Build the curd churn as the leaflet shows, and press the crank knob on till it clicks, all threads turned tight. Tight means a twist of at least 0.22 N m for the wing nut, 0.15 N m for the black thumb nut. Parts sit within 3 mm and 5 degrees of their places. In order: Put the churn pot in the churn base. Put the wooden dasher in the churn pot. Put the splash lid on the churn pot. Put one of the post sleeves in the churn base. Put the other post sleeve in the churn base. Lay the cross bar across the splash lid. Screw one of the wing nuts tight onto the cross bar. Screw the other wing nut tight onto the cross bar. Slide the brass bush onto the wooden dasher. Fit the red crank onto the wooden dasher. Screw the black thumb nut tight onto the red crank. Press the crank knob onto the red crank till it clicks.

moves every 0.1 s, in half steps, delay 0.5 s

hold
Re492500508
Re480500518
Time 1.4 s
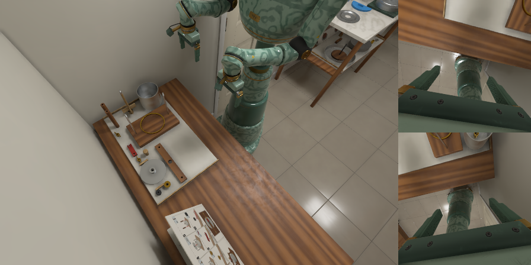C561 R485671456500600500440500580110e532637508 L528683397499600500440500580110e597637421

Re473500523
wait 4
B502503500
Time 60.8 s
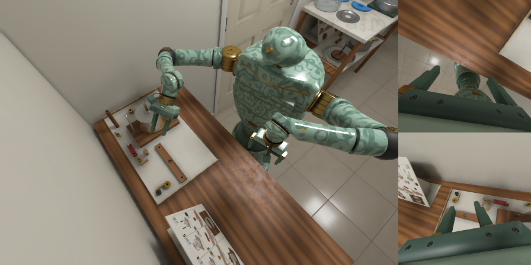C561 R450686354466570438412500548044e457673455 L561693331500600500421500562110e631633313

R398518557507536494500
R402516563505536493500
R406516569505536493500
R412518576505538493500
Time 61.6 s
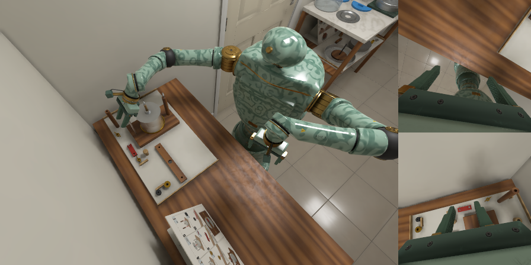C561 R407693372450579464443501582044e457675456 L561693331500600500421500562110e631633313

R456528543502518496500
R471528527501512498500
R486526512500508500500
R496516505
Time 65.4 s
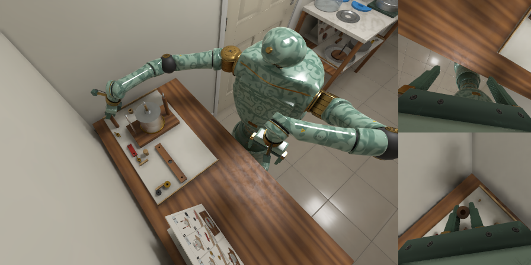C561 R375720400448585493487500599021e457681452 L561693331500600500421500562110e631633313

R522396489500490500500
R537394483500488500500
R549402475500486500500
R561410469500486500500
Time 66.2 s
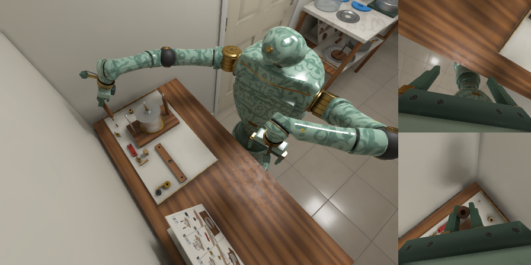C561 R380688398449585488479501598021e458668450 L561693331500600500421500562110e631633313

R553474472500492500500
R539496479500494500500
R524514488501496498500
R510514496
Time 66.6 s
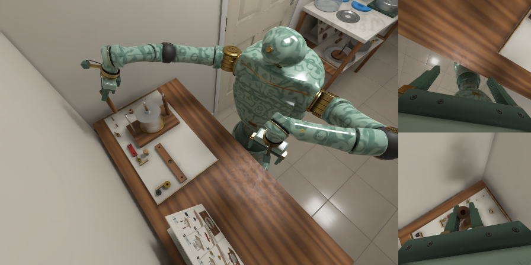C561 R394670391450585483469501595021e459661449 L561693331500600500421500562110e631633313

hold
hold
hold
R502500501
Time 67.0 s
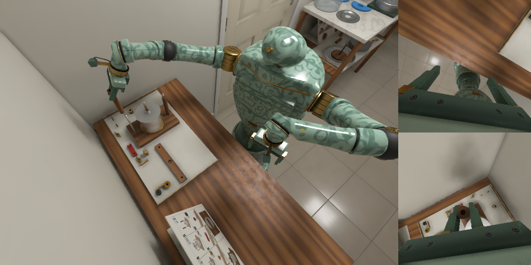C561 R406664385451585480463500593021e459659449 L561693331500600500421500562110e631633313

R501506503499500502500
R501510503
R499510502
R500510500
R502510501
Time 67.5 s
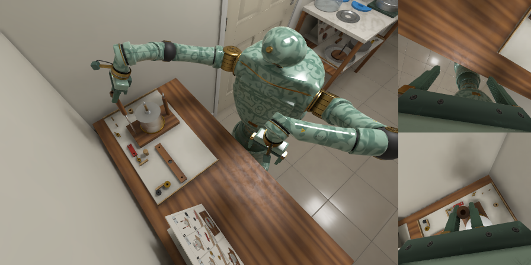C561 R407666384452585480462500593021e459660449 L561693331500600500421500562110e631633313

R502506501
R502502501
hold
hold
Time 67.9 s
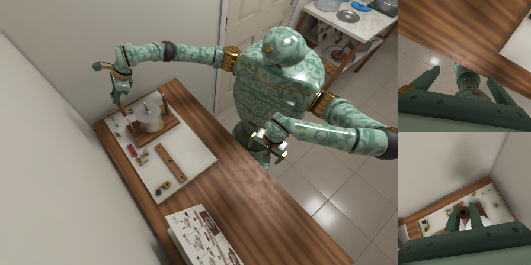C561 R407668384451585480462500593021e459661450 L561693331500600500421500562110e631633313

R502520501
R502542501
R500554500
R500558500e498522525
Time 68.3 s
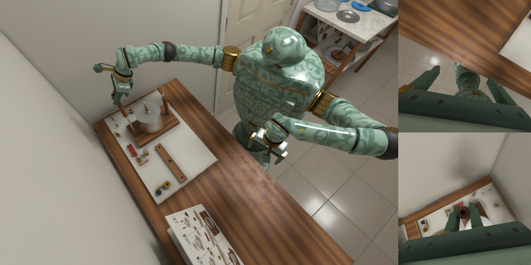C561 R407670384451585480462500593021e458662451 L561693331500600500421500562110e631633313

R502566501
R502572501
R500572500
R502570501
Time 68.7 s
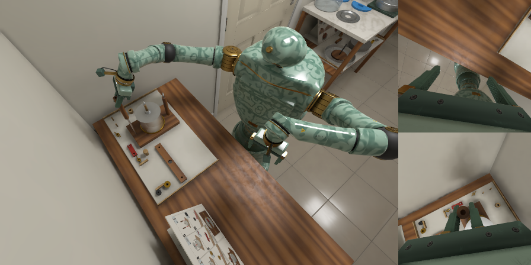C561 R407676384451585480462500593021e458665453 L561693331500600500421500562110e631633313

R502562501
R502556501
R502548501
R502544501
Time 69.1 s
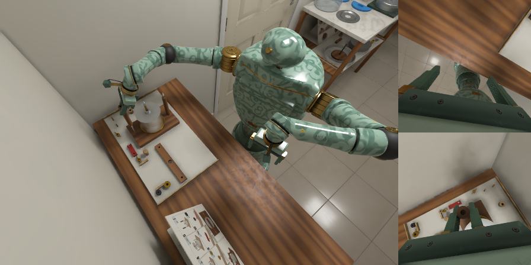C561 R407691384451585480462500593021e457670457 L561693331500600500421500562110e631633313

R502534501
R502526501
R502520501
R502514501
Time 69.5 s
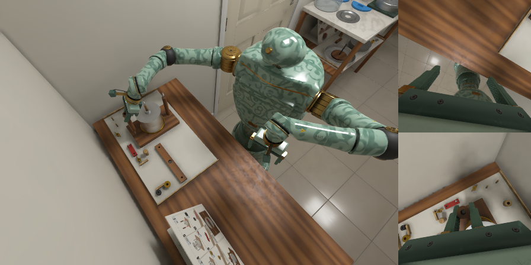C561 R407705384451585480462500593021e457676461 L561693331500600500421500562110e631633313

hold
hold
R502498501
hold
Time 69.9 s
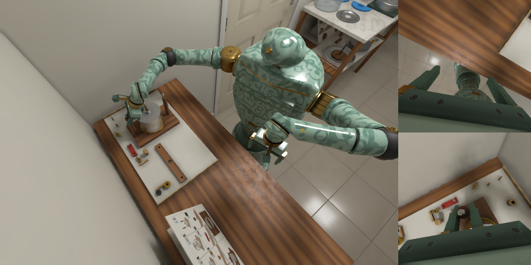C561 R407713384451585480462500593021e458679462 L561693331500600500421500562110e631633313

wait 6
R502498501500500500513
hold
hold
hold
hold
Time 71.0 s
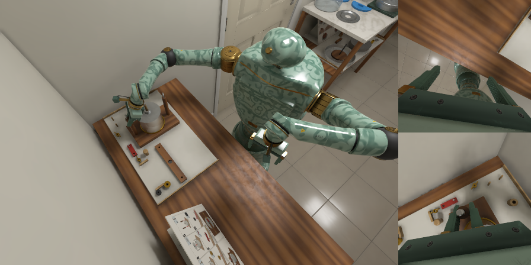C561 R407714384451585480462500593021e458680462 L561693331500600500421500562110e631633313

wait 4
R500500504
hold
hold
R500494500
R501472498
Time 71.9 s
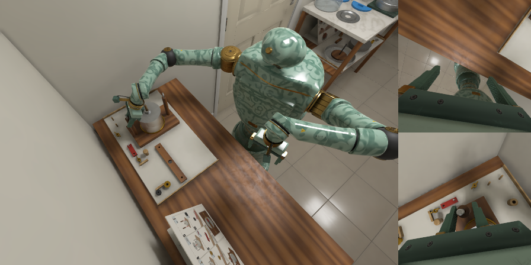C561 R407713384451585480462500593034e458680462 L561693331500600500421500562110e631633313

R503444499
R502420501
R505408498500496500503
R526424478504480495500
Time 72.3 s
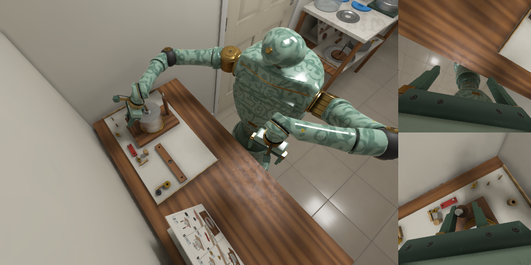C561 R407714384451585480462500593034e458680463 L561693331500600500421500562110e631633313

R550456458506460490500
R565498442510446487500
R572532437512438486506
R574550436514436486500
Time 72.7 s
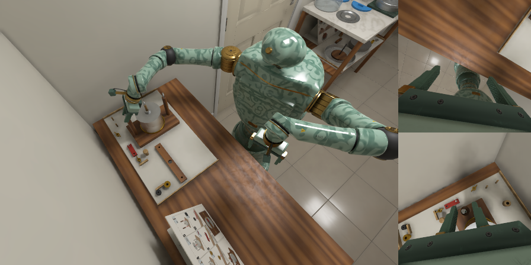C561 R407703384451585480462500593034e457676461 L561693331500600500421500562110e631633313

R575552438516436487503
R575552440517436490500
R571550443516436492503
R573552444518436494500
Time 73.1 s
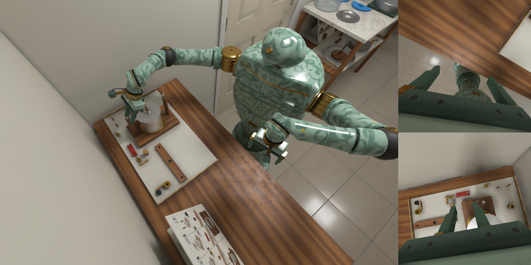C561 R416693376463589472438499579037e457672455 L561693331500600500421500562110e631633313

R571550443519436497504
R570552445520436499500
R569550444519436501500
R563552448517438505500
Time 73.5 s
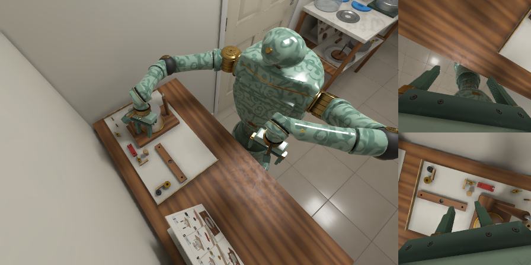C561 R433704362486595471408499540046e458676444 L561693331500600500421500562110e631633313

R556552454517442507504
R547550461512454507500
R539546469508466506500
R526542478507476505500
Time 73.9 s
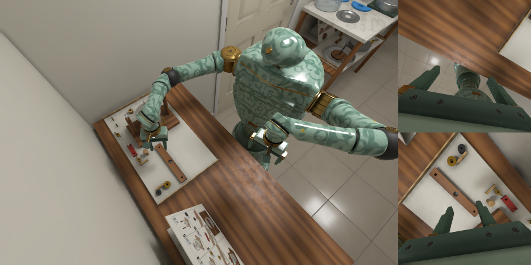C561 R450717348502599485401499485053e461681428 L561693331500600500421500562110e631633313

R514536488503484503500
R504520495
hold
hold
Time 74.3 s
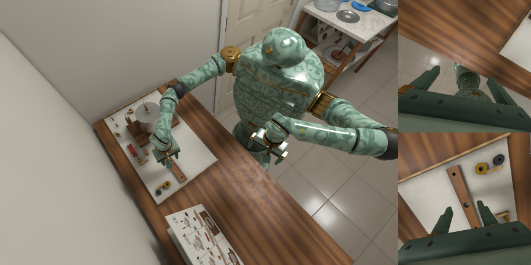C561 R462729338501600497415499447057e469685412 L561693331500600500421500562110e631633313

hold
R501512503500500500500
R501526503
R500534500
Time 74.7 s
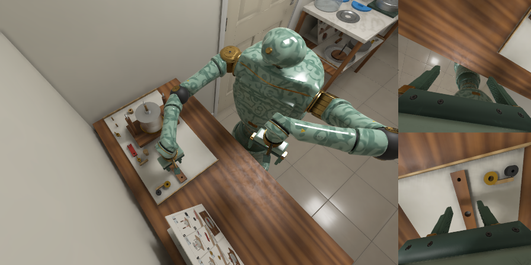C561 R464735335499600499421499439057e473689407 L561693331500600500421500562110e631633313

R500536500
R502534501
R502528501
R502522501
R500516500
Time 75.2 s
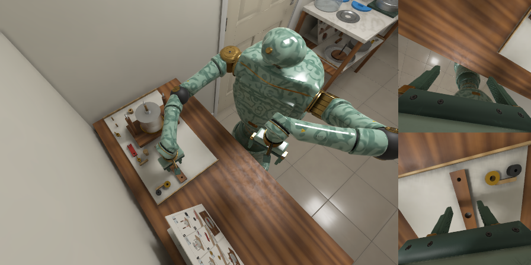C561 R464738335499600499421499439057e473691407 L561693331500600500421500562110e631633313

hold
hold
hold
R500498500500500500460
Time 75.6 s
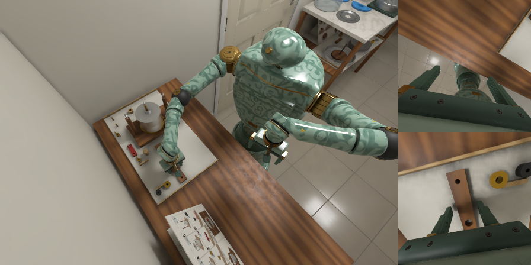C561 R464746335500600499421499439057e474695407 L561693331500600500421500562110e631633313

R500500500500500500460
R502500501500500500460
R501500503500500500490
R501500503500500500490
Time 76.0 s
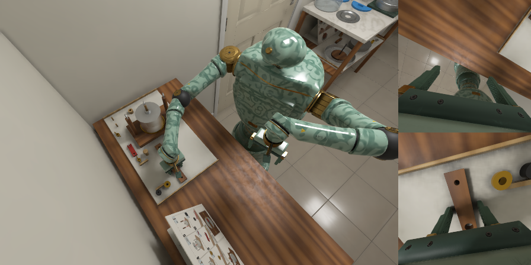C561 R464748335499600499421499439057e475696407 L561693331500600500421500562110e631633313

R499500502500500500490
hold
hold
hold
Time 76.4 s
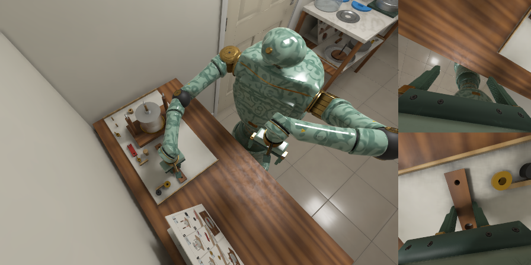C561 R464748335500600499421499439035e475696407 L561693331500600500421500562110e631633313

hold
R500472500500508500500
R500440500500516500500
R502416501500526500500
R500402506500538500500
R489392517500546500500
R480386528501550498500
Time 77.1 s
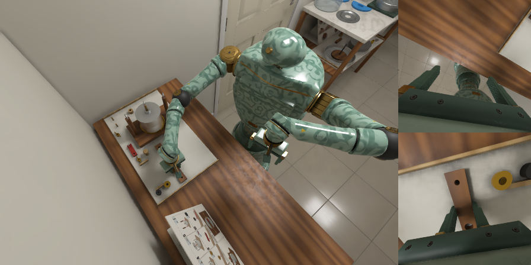C561 R464748335500600500420499440035e475696407 L561693331500600500421500562110e631633313

R466394546501552498500
R454406565503552499500
R443426580503552499500
R435440588501552498500
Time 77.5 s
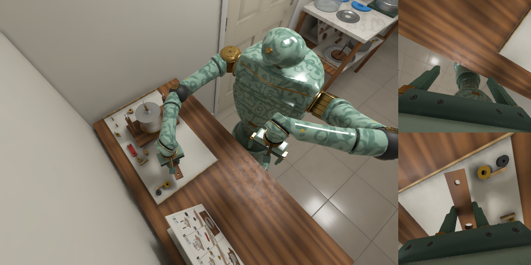C561 R464732336499600499410499456035e472687408 L561693331500600500421500562110e631633313

R432450591501552498500
R431452593502554501500
R432452595502554501500
R432454595501552498500
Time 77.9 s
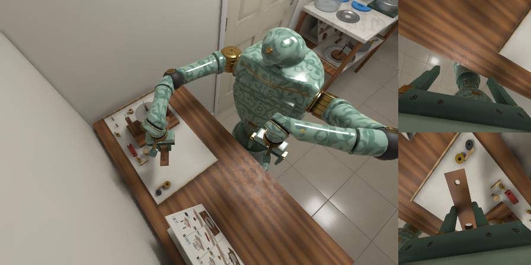C561 R455707348499600499400499499035e467672416 L561693331500600500421500562110e631633313

R435458590501550498500
R440464583502546501500
R448474574502540501500
R458486560500532500500
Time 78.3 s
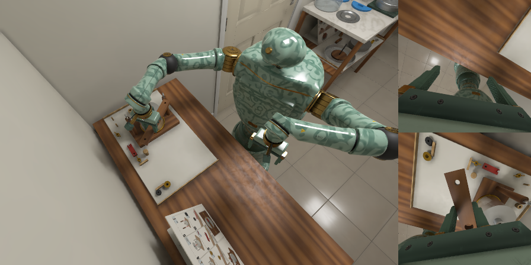C561 R440696367500600499408500538035e461663432 L561693331500600500421500562110e631633313

R470504542502522501500
R482518523502514501500
R494514510500508500500
hold
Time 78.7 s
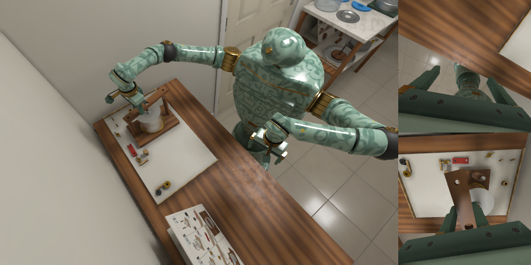C561 R426688387500600499428501569035e460658445 L561693331500600500421500562110e631633313

R502498501
hold
hold
hold
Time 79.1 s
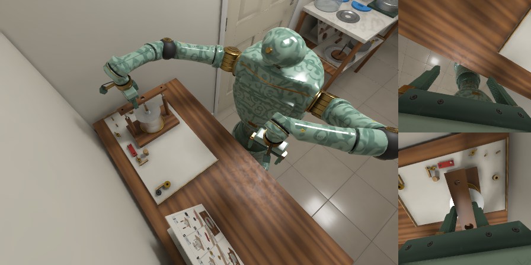C561 R421689394500600500439500579035e459658451 L561693331500600500421500562110e631633313

R503502499502500501500
R502504496
R502508496501498503500
R500510500
R499508502502500501500
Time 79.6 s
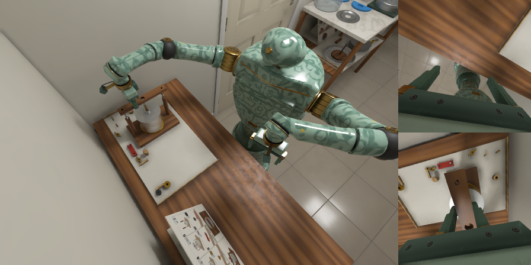C561 R420690394500600499440501580035e459658451 L561693331500600500421500562110e631633313

R502508501
R502510501
R502510501
R502508501
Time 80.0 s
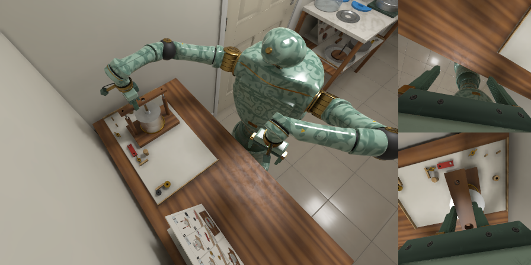C561 R420691394499600500439499579035e459659451 L561693331500600500421500562110e631633313

R501506503
R499506502
R500508500
R502508501
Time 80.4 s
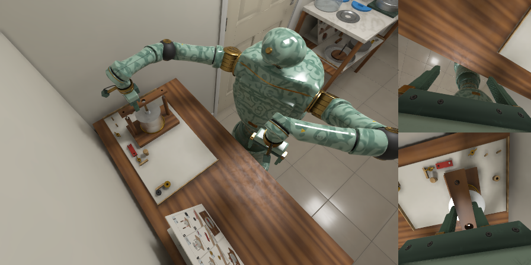C561 R420694394499600501439498579035e459660451 L561693331500600500421500562110e631633313

R502508501
R502510501
R502510501
R502510501
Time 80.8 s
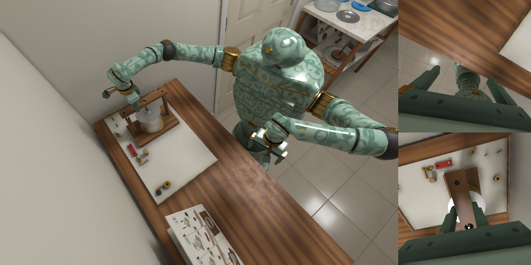C561 R420696394499600501439498579035e459661452 L561693331500600500421500562110e631633313

R500508500
R500508500
R502510501
R501510503
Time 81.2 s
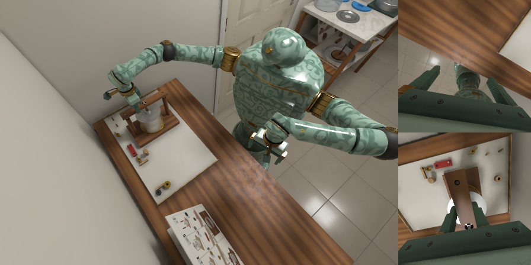C561 R420698394499600501439498579035e458662452 L561693331500600500421500562110e631633313

R499510502
R502510501
R502510501
R500508500
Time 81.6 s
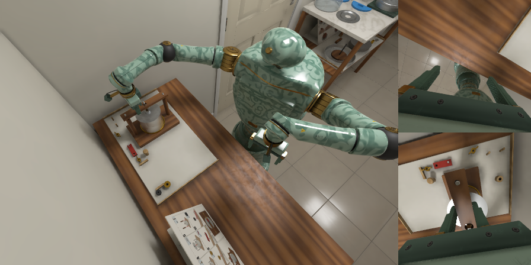C561 R420700394499600501439498579035e458663453 L561693331500600500421500562110e631633313

hold
hold
R500500500
hold
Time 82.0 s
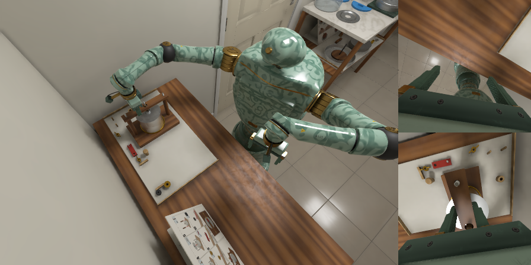C561 R420703394499600501439498579035e458665453 L561693331500600500421500562110e631633313

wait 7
R500500500500500500513
hold
hold
hold
hold
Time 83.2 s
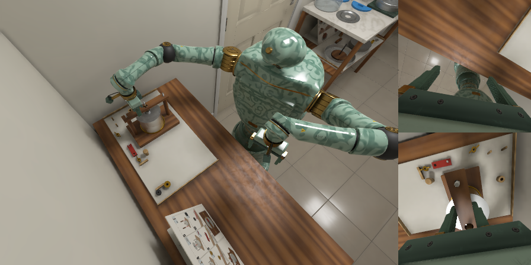C561 R420704394499600501439499579035e458665453 L561693331500600500421500562110e631633313

hold
R502472501
R501444503
R502428501500494500500
R497428501502484501496
R484450502503462503500
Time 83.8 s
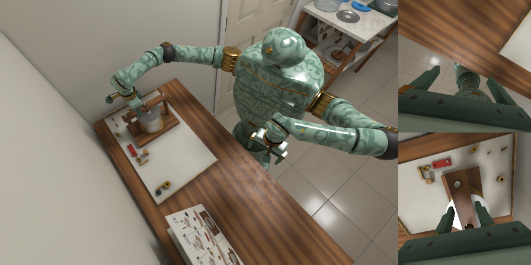C561 R420704393499600501439499579048e458665453 L561693331500600500421500562110e631633313

R471478501503444503500
R467498501503436503500
R469508502502434505495
R473510502501434507500
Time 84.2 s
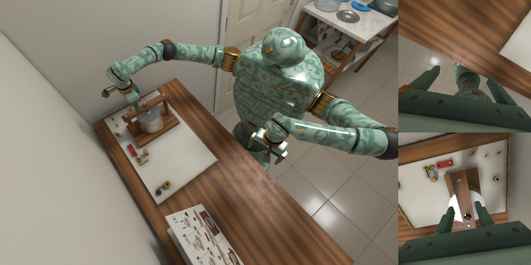C561 R420694394499600501438499578048e459660451 L561693331500600500421500562110e631633313

R474510500501436507497
R474512500501436507500
R474512500500434506497
R474512500500434506500
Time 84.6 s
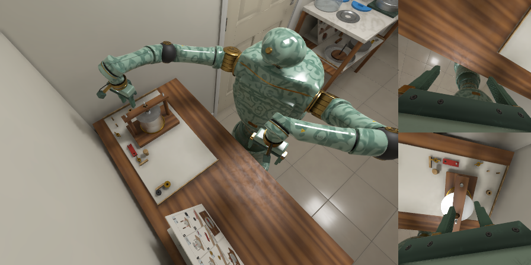C561 R414688394496600501410495544039e459659446 L561693331500600500421500562110e631633313

R476512501500436506500
R479512498498438506500
R479512498498442506496
R483510499498450506500
